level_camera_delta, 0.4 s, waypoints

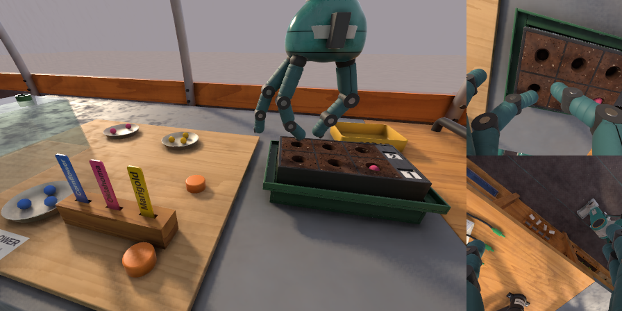R 516 -16 -196, 0 100 0, -89 0 -46, 126, tips 0 -75 146, 12 74 147, -12 74 147. L 108 107 283, 0 100 0, 100 0 -3, 40, tips 0 16 145, 12 -69 147, -12 -14 146. Base. Head 18 29. Camera 207, 0 48 88, 100 0 0

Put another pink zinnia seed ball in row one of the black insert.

R500500500t500500500i500500500m500500500 L374506559500549500501t500500500i500501500m500500500 B500500500 E500500
